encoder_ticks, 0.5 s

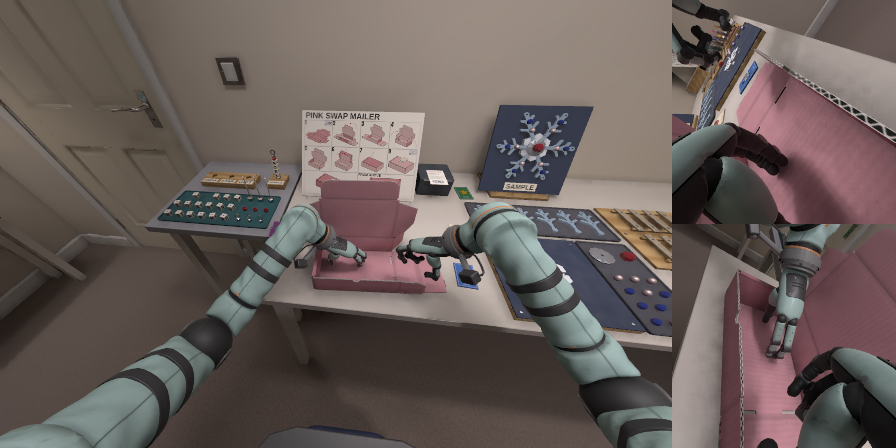R joints 42 36 -17 112 94 -107 30, 484 -135 90, -8 3 -100, 60 80 -3, 28, tips 13 11 91, 13 67 92, 5 36 62. L joints 48 14 -19 85 82 -99 -24, 543 29 14, 18 -1 -98, -4 100 -1, 67, tips 12 1 105, 16 -78 105, 3 -79 105. Torso joints 193. Base. Camera 175 9 535, 70 8 -70, 10 -99 -2
2522,2460,1860,3323,3122,829,2390,28,13,11,91,13,67,92,5,36,62,2590,2203,1836,3013,2979,922,1769,67,12,1,105,16,-78,105,3,-79,105,193,0,0,2048

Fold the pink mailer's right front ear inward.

2468,2453,1953,3274,3250,851,2057,28,13,11,91,13,67,92,5,36,63,2588,2199,1833,2996,2966,930,1753,67,14,0,105,21,-81,105,3,-79,106,191,0,0,2048
